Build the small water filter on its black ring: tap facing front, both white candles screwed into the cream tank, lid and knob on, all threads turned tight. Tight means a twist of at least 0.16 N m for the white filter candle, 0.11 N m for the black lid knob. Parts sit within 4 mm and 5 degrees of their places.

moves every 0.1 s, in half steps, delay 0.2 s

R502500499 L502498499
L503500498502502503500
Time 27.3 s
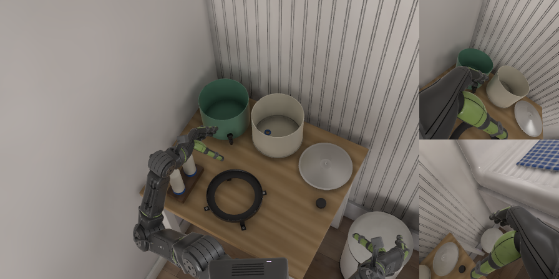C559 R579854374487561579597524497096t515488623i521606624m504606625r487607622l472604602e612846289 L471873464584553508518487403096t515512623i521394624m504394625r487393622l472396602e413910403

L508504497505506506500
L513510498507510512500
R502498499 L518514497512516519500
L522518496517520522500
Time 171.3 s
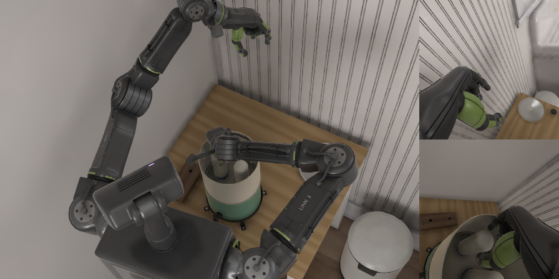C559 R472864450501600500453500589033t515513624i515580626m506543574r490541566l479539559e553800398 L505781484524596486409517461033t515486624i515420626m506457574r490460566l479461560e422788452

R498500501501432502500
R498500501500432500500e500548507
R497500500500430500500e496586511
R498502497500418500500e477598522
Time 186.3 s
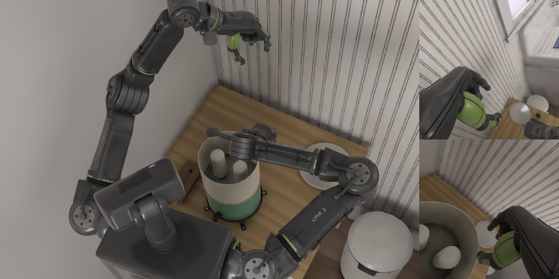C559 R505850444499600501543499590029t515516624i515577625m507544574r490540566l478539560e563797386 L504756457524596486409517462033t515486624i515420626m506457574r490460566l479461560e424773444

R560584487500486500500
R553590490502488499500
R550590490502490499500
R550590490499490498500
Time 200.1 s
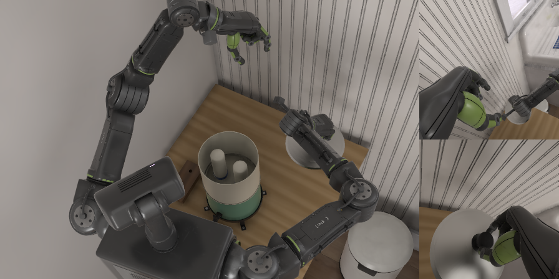C559 R548873469500600502583499555017t516525624i515568625m506545563r490543556l478542551e564819386 L504756457524596486409517462033t515486624i515420626m506457574r490460566l479461560e424773444

R459396486500474500500e506458495
R456400485498472501500e502456496
R452406483498470501500e500460497
R448426481500466500500e502470493
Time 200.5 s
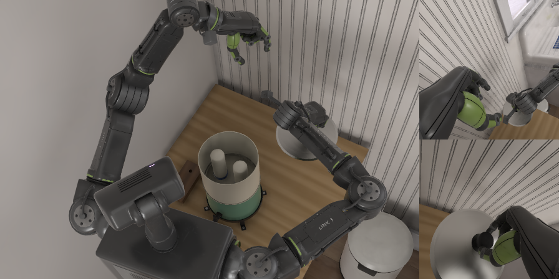C559 R540854466500600502573499569017t516525624i515568625m506545563r490543556l478542551e566813384 L504756457524596486409517462033t515486624i515420626m506457574r490460566l479461560e424773444

R444444482500464500500t500522493
R444466482500464500500
R443476480500462500500
R443486480500462500500
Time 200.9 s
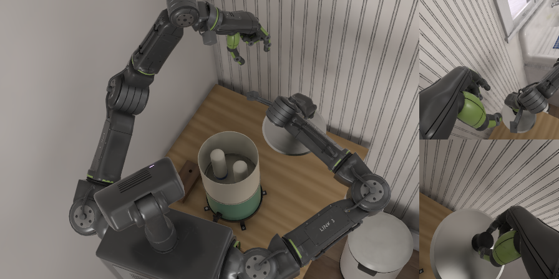C559 R528839461500600501550499587016t515525624i515568625m506545563r490543556l478542551e566805383 L504756457524596486409517462033t515486624i515420626m506457574r490460566l479461560e424773444

R444494479500464500500
R444500479500464500500
R444502479500464500500
R444502482500464500500
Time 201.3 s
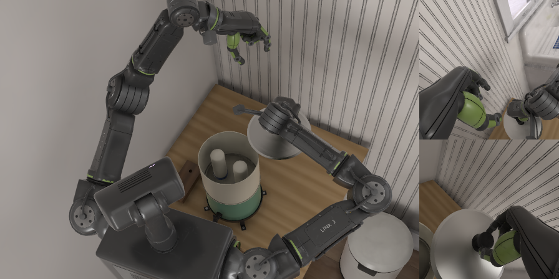C559 R516838457500600501524499597016t515525624i515568625m506545563r490543556l478542551e567805382 L504756457524596486409517462033t515486624i515420626m506457574r490460566l479461560e424773444

R443502480501464502500e496504505
R443502480501462502500e495502506
R443502480500462500500e494504509
R443502480500464500500e492508513
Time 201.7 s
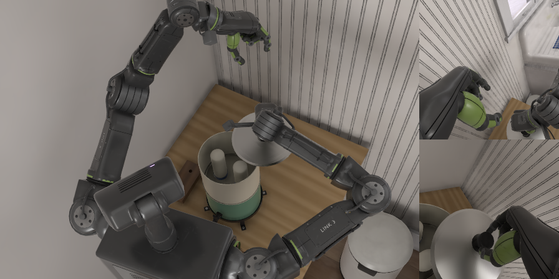C559 R505839453500600502496498600016t515525624i515568625m506545563r490543556l478542551e567806383 L504756457524596486409517462033t515486624i515420626m506457574r490460566l479461560e424773444

R443502480500464500500e492506513
R444504479500464500500e489508516
R444504479500464500500e491506514
R446500481500464500500
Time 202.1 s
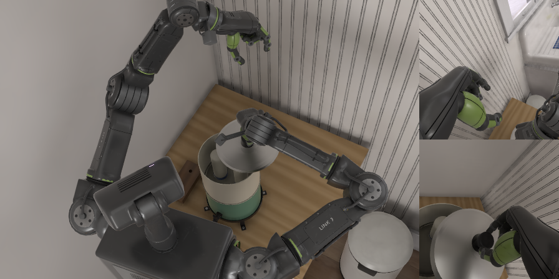C559 R494841450500600502472499596016t515525624i515568625m506545563r490543556l478542551e565807385 L504756457524596486409517462033t515486624i515420626m506457574r490460566l479461560e424773444

R448500481500464500500
R456500485500472500500
R470500490498482501500
R484498495498490501500
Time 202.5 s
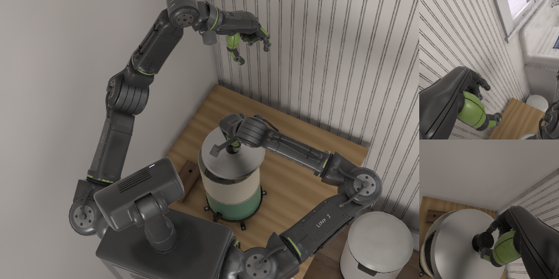C559 R483842446500600502448499585016t515525624i515568625m506545563r490543556l478542551e563808389 L504756457524596486409517462033t515486624i515420626m506457574r490460566l479461560e424773444

hold
R498498497
hold
hold
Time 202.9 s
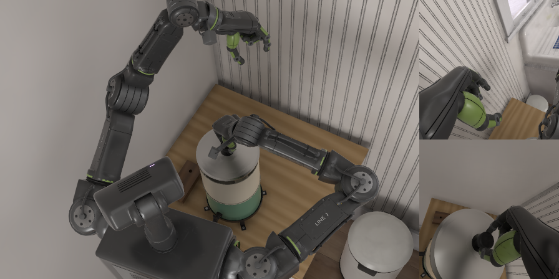C559 R480842445500600501443499582016t515525624i515568625m506545563r490543556l478542551e561809390 L504756457524596486409517462033t515486624i515420626m506457574r490460566l479461560e424773444

R499496498
hold
hold
R496502498507500502500
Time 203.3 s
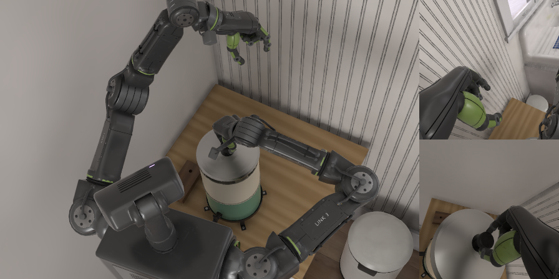C559 R480842445500600501443499582016t515525624i515568625m506545563r490543556l478542551e561809390 L504756457524596486409517462033t515486624i515420626m506457574r490460566l479461560e424773444

R495510496512502503500
R498514494510502503500
R500514493
R499512496497500500500
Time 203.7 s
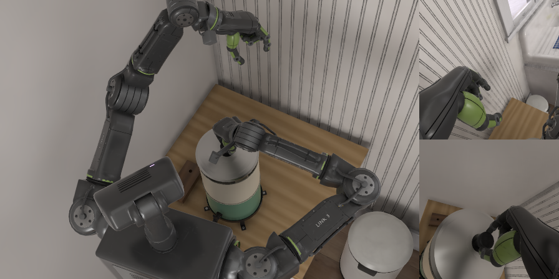C559 R480844445498600506443494582016t515525624i515568625m506545563r490543556l478542551e562811389 L504756457524596486409517462033t515486624i515420626m506457574r490460566l479461560e424773444

R497510500495500496500
R496508501494500495500
R494508502494500495500
R496504501
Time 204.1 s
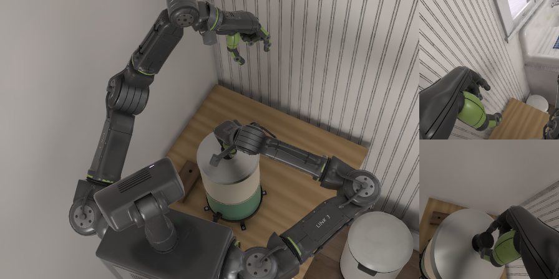C559 R480847444500600504444497582016t515525624i515568625m506545563r490543556l478542551e562812390 L504756457524596486409517462033t515486624i515420626m506457574r490460566l479461560e424773444

R497500500
hold
hold
hold
